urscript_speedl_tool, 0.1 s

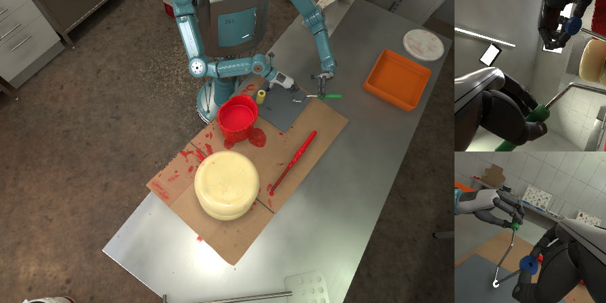R 347 1031 730, 46 88 6, 72 -34 -60, 12, tips 18 27 107, 17 65 108, 6 44 63. L 499 1024 698, -9 26 -96, 49 85 19, 16, tips 16 -28 124, 22 -59 125, 5 -60 125. Base. Camera 1160, 3 93 36, 100 -4 0

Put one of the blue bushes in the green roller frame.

speedl(in_tool([-0.013, -0.003, 0.032, 0.00, -0.19, 0.03]), a=5) # right
rq_move(255) # right
set_thumb([0.000, 0.000, 0.000]) # right
set_index([0.000, 0.000, 0.000]) # right
set_middle([0.000, 0.000, 0.000]) # right
speedl(in_tool([0.000, 0.000, 0.000, 0.00, 0.00, 0.00]), a=5) # left
rq_move(252) # left
set_thumb([0.000, 0.000, 0.000]) # left
set_index([0.000, 0.000, 0.000]) # left
set_middle([0.000, 0.000, 0.000]) # left
set_base([0.000, 0.000, 0.00])
